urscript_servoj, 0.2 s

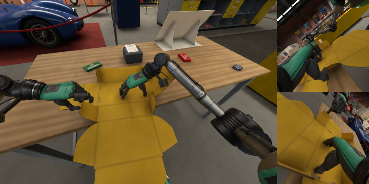R joints 55 30 -39 99 77 -84 -44, 503 -52 796, 2 3 -100, 0 100 3, 96, tips 15 -10 123, 21 105 124, 4 106 126, -13 107 121, -28 104 102. L joints 28 56 -15 112 120 -72 -66, 429 148 852, 0 -50 -87, 0 87 -50, 32, tips 16 -15 107, 15 -81 111, 6 -43 75, -10 -40 66, -21 -39 59. Torso joints 156. Base. Head -9 35. Camera 186 -13 1192, 64 -12 -76, -15 -99 4
servoj([0.9650, 0.5274, -0.6833, 1.7287, 1.3458, -1.4656, -0.7744]) # right
rq_move(0) # right
set_thumb([0.015, -0.010, 0.123]) # right
set_index([0.021, 0.105, 0.124]) # right
set_middle([0.004, 0.106, 0.126]) # right
set_ring([-0.013, 0.107, 0.121]) # right
set_little([-0.028, 0.104, 0.102]) # right
servoj([0.4894, 0.9834, -0.2598, 1.9523, 2.0935, -1.2479, -1.1574]) # left
rq_move(170) # left
set_thumb([0.016, -0.015, 0.107]) # left
set_index([0.015, -0.081, 0.111]) # left
set_middle([0.006, -0.043, 0.075]) # left
set_ring([-0.010, -0.040, 0.066]) # left
set_little([-0.021, -0.039, 0.059]) # left
set_torso([0.156])
set_base([0.000, 0.000, 0.0000])
set_head([-0.1500, 0.6188])

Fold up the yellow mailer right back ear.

servoj([0.9760, 0.5128, -0.7155, 1.7033, 1.3209, -1.4814, -0.7678]) # right
set_thumb([0.017, -0.008, 0.123]) # right
set_index([0.021, 0.105, 0.125]) # right
set_middle([0.005, 0.114, 0.125]) # right
set_little([-0.028, 0.105, 0.102]) # right
servoj([0.4967, 0.9683, -0.2709, 1.9350, 2.0935, -1.2538, -1.1684]) # left
rq_move(163) # left
set_thumb([0.014, -0.012, 0.110]) # left
set_middle([0.006, -0.044, 0.075]) # left
set_ring([-0.010, -0.040, 0.067]) # left
set_little([-0.021, -0.039, 0.060]) # left
set_torso([0.155])
set_base([0.000, 0.000, -0.0001])
